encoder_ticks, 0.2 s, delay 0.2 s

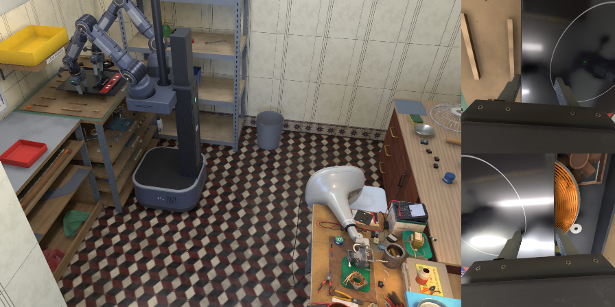R joints -9 43 -8 100 -3 38 5, 481 -131 102, 0 23 -97, 0 -97 -23, 61. L joints -20 46 -17 99 9 38 1, 481 96 102, -1 -23 -97, 1 -97 23, 62. Torso joints 558. Base. Camera -836 2081 1316, 14 -77 -62, -98 -19 1
1947,2533,1960,3182,2016,2485,2107,61,1823,2566,1853,3175,2150,2482,2056,62,558,0,0,2048

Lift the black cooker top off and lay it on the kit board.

1796,2582,1967,3186,2037,2447,2247,60,1957,2483,1854,3230,2130,2490,1924,60,559,0,0,2048
